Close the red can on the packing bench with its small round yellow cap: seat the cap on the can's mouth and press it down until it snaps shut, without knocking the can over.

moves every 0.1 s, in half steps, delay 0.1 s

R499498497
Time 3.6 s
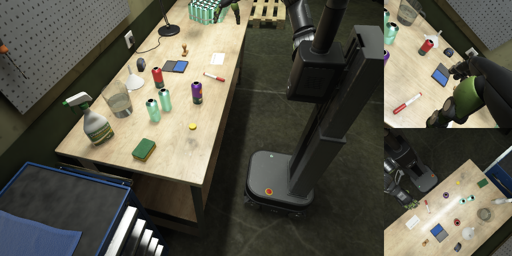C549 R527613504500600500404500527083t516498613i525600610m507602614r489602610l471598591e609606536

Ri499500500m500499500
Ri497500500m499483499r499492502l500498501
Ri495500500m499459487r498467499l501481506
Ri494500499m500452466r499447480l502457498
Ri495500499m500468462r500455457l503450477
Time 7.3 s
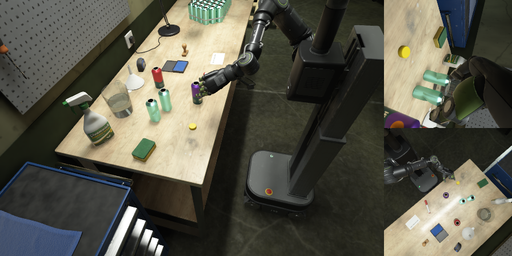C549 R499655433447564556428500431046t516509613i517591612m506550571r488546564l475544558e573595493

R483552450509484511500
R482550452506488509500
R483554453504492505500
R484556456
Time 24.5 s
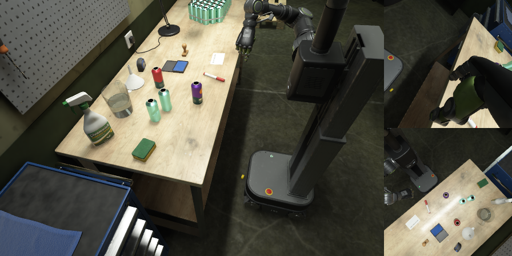C549 R557659505507599516461517410045t516508614i517589612m506550571r488547564l474544558e628638544

R547548476489496502500
R535550480492496502500
R519542486494498501500
R508524491497498501500
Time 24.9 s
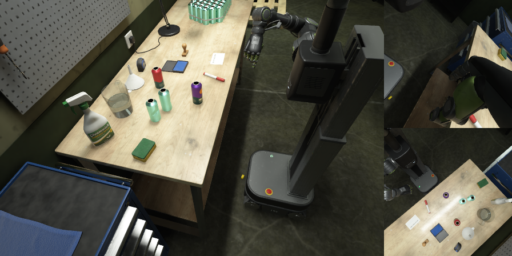C549 R566667501503599510463510408045t516508614i517589612m506550571r488547564l474544558e637650541

hold
hold
hold
hold
R498500499
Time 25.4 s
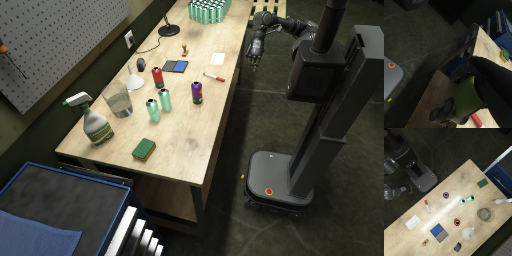C549 R567671500503600508464509407045t516508614i517589612m506550571r488547564l474544558e639652539

R497500501
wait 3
R499500497
R499506497e501508498
R499512497e501516498
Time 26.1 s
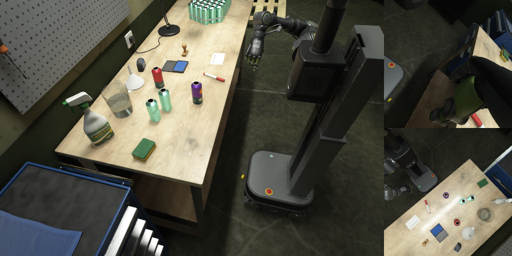C549 R567671500503600508464509407045t516508614i517589612m506550571r488547564l474544558e639652539

R500520500e501524498
R500526500e502530501
R498532499e502536501
R499540497e502540501
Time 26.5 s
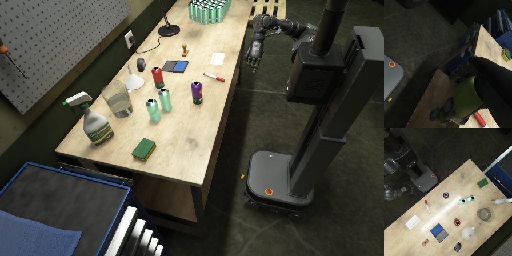C549 R567675500503600508464509407045t516508614i517589612m506550571r488547564l474544558e640656539

R499546497e503544499
R499554497e504550498
R498550499e504548498
R498546499e504544498
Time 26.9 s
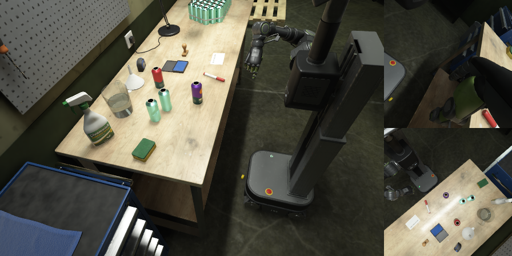C549 R567684500503600508464509407045t516508614i517589612m506550571r488547564l474544558e640665539

R499538497e503540499
R499534497e500538500
R499536497e503538499
R498536499e503536499
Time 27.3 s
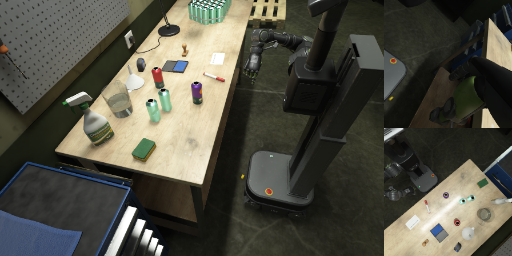C549 R567692500503600508464509407045t516508614i517589612m506550571r488547564l474544558e640673539

R498532499e502534501
R500534500e502536501
R501540498e502542501
R499546497e500548500
